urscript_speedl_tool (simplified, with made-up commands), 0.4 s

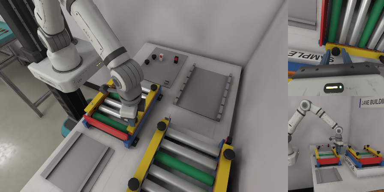R -54 524 318, 0 100 1, 18 -1 98, 37. Base. Camera 1501, -2 78 63, 100 3 0

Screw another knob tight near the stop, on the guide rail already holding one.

speedl(in_tool([0.002, 0.001, 0.000, 0.00, -0.01, -2.09]), a=5)
rq_move(170)
set_base([0.000, 0.000, 0.000])
